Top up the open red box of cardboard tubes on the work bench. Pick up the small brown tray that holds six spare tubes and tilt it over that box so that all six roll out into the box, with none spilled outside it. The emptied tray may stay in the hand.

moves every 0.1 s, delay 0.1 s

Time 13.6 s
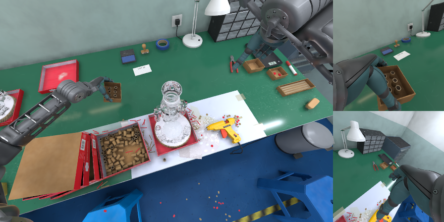C564 R567580340489599505578505563096t515488623i521606624m504606625r487607622e611558256 L425654361535593510514505401096t515516620i521394623m504396625r487395622e367604252

B441467501
B444468501
Li499502501r501502500 B447471500
B452474500
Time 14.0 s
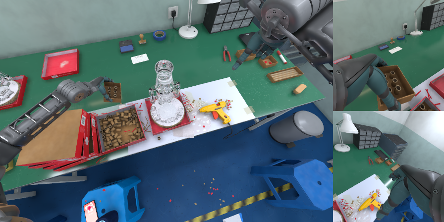C564 R567580339489599505578505563096t515488623i521606624m504606625r487607622e611558256 L425655361535593510514505401096t515516620i521394623m504396625r487395622e367604252

B458476501
B464479501
B470483500
B477488500
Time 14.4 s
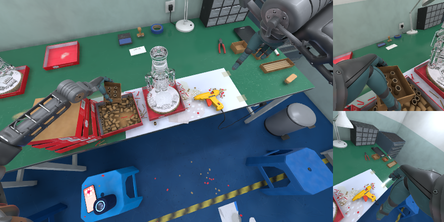C564 R567580339489599505577505563096t515488623i521606624m504606625r487607622e610558256 L425655361535593510514505401096t515517620i521394624m504396625r488396621e367604252

B485492500
hold
hold
hold
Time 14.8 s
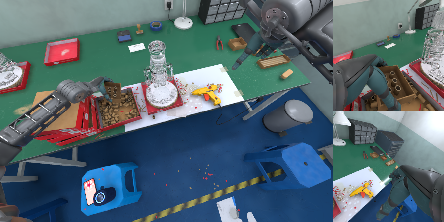C564 R567580339489599505577505563096t515488623i521606624m504606625r487607622e611558256 L425655361535593510514505401096t515517620i521394624m504396625r488396621e367604253

hold
hold
hold
hold
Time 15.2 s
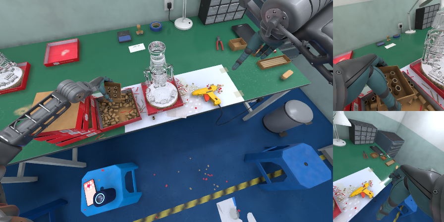C564 R567580339489599505578505563096t515488623i521606624m504606625r487607622e611558256 L425655361535593510514505401096t515517620i521394624m504396625r488396621e367604252

hold
Li500501500r500503501
hold
hold
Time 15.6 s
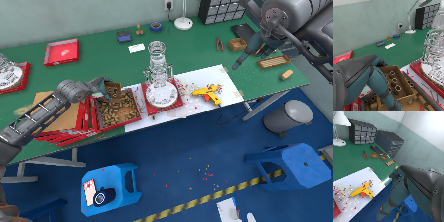C564 R567580339489599505578505563096t515488623i521606624m504606625r487607622e611558256 L425655361535593510514505401096t515517620i521394623m504396625r488396622e367604252

L500500499500500502500
L500501497500501505500
L501502495500502510500
L500503494499503513500
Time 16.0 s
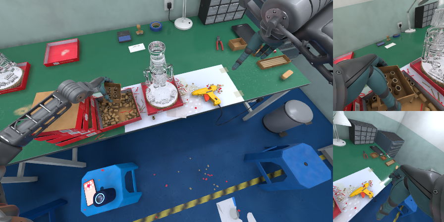C564 R567580339489599505578505563096t515488623i521606624m504606625r487607622e611558256 L425655360530595509512506401096t515517620i521394623m504396625r488396622e367604252

L501503493499504516500
L501504492500504518500
L502503492500504518500
L501504492499503518500
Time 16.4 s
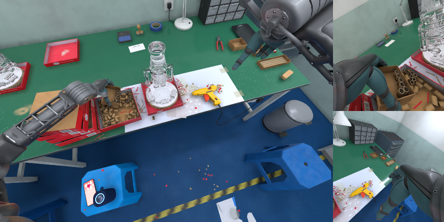C564 R567580339489599505578505563096t515488623i521606624m504606625r487607622e611558256 L424657357507599508505508400096t515517620i521394623m504396625r488396622e368604254

L502503493500503518500
L502504493500504518500
L502504493500504518500
L501504494500503518500
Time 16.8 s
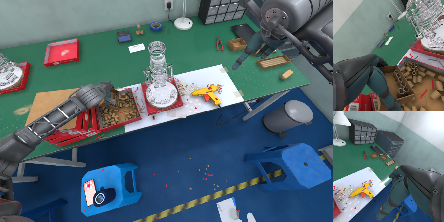C564 R567580339489599505578505563096t515488623i521606624m504606625r487607622e611558256 L424658353480598508497507400096t515517620i521394623m504396625r488396622e371607257

L501504494500503518500
L502503494500503518500
L502503495500503519500
L502504495500503519500
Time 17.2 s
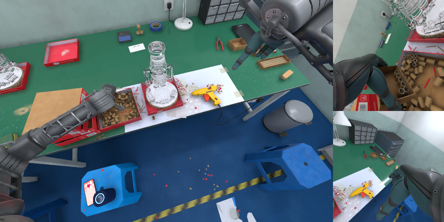C564 R567580339489599505578505563096t515488623i521606624m504606625r487607622e611558256 L424659351455589510491506401096t515517620i521394623m504396625r488396622e375610260

L502504496500503518500
L502504496500503518500
L502504496501502518500
L501504496501502518500
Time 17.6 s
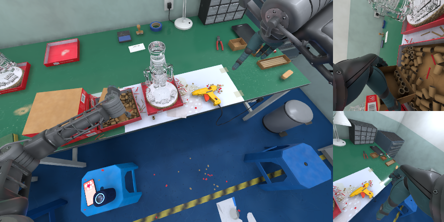C564 R567580339489599505578505563096t515488623i521606624m504606625r487607622e611558256 L423660349433573513485503401096t515517620i521394623m504396625r488396622e380614263

L501503497501502518500
L501503497502503519500
L501504497502503519500
L502504498502502518500
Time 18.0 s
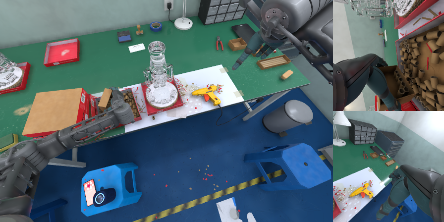C564 R567580339489599505578505563096t515488623i521606624m504606625r487607622e611558256 L423661348416551517481501402096t515517620i521394623m504396625r488396622e385618266

L501504499502501518500
L501503498502501518500e510504507
L501503498502502517500
L500502499502502515500
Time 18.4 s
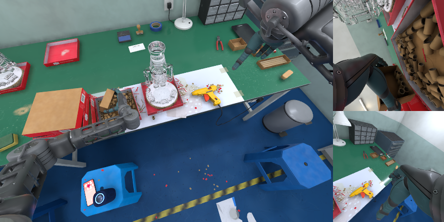C564 R567579339489599505578505563096t515488623i521606624m504606625r487607622e611558256 L423661347406526520478498402096t515517620i521394623m504396625r488396622e389621268

L500502500502501512500
L500502500501500510500
L500502500501501507500
L500501500501501505500
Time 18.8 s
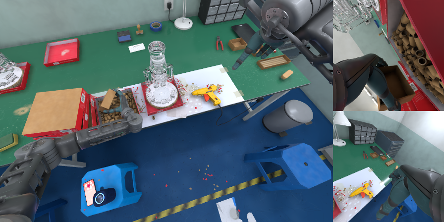C564 R567579339489599505578505563096t515488623i521606624m504606625r487607622e611558256 L423662347403509522477497403096t515517620i521394623m504396625r488396622e393622269

L499501500501500503500
L500500500
hold
hold
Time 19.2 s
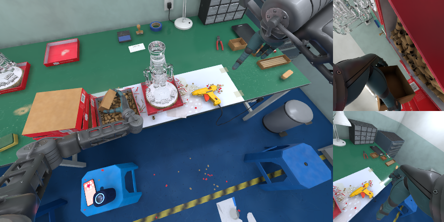C564 R567579339489599505578505563096t515488623i521606624m504606625r487607622e611558256 L423662347403505523477497403096t515517620i521394623m504396625r488396622e393623270

L500497500499500497500
L500492500498500494500
L499487500498499490500
L499483500497499486500i501501501m501502500r499502501
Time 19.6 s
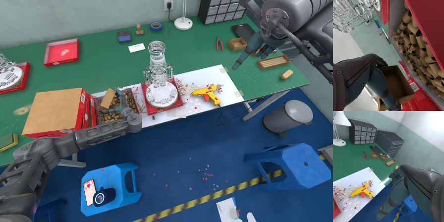C564 R567579339489599505578505563096t515488623i521606624m504606625r487607622e611558256 L423660347403512523477497403096t515517620i521394623m504396625r488396622e392622269

L500480500497499483500
L500479501497499481500
L500479501496499481500
L500479500496499482500e486486498
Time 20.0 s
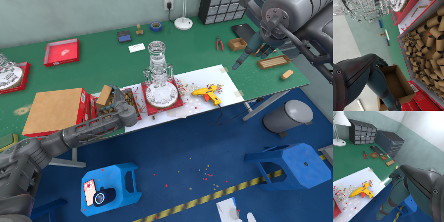C564 R567579339489599505577505563096t515488623i521606624m504606625r487607622e611558256 L423652347409538520478498403096t515517620i522393624m504396625r487396622e386618268

L500480500497499482500e486485498
L499480501497498481500
L499481501497498481500m500502500r501502500
L500482501498499481500
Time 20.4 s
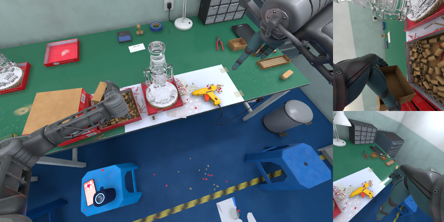C564 R567580339489599505577505563096t515488623i521606624m504606625r487607622e611559256 L424645347423562515480499402096t515517620i522393624m504396625r487396622e380612267

L500482501498499481500
L499482502497498481500
L499483502497498482500
L500484501498498482500
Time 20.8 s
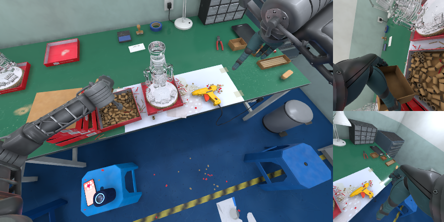C564 R567580339489599505577505563096t515488623i521606624m504606625r487607622e611558256 L425638348444582511482501402096t515517620i522393624m504396625r487396622e375607265

L500486501498498484500
L500488501498498486500
L500491501499499490500
L500495501500499493500e494492497
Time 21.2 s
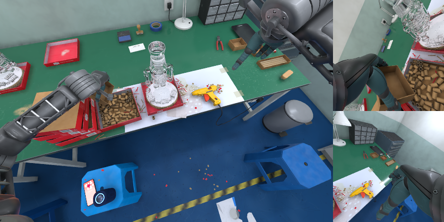C564 R567580339489599505577505563096t515488623i521606624m504606625r487607622e611558256 L425632348464593507485502401096t515517620i522393624m504396625r487396622e372603262

L500498500500500496500e496494498
hold
Lt500497501i499502500r501503501
hold
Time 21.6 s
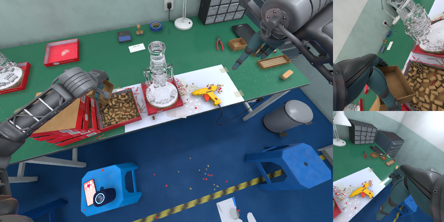C564 R567580339489599505578505563096t515488623i521606624m504606625r487607622e611558256 L426631348468595507485502401096t515517620i522393624m504396625r487396622e370601261

hold
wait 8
Lt498497501r500502500
hold
hold
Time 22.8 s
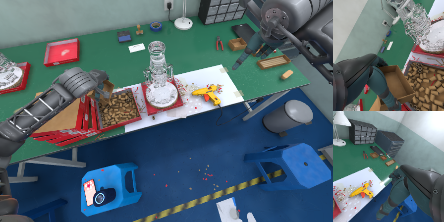C564 R567580339489599505578505563096t515488623i521606624m504606625r487607622e611558256 L426631348468594507485502401096t516517620i521394623m504396625r488396622e370601261

hold
Lm500503501r501503501
hold
hold
hold
hold
hold
hold
hold
hold
hold
hold
hold
hold
hold
hold
hold
hold
hold
hold
hold
hold
hold
hold
hold
hold
hold
hold
hold
hold
hold
hold
hold
hold
hold
hold
hold
hold
hold
hold
hold
hold
hold
hold
hold
hold
hold
hold
hold
hold
hold
hold
hold
hold
hold
hold
hold
hold
Li501501501
hold
hold
hold
hold
hold
hold
hold
hold
hold
hold
hold
hold
hold
hold
hold
hold
hold
hold
Li499502500m500502500r500502501
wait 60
done
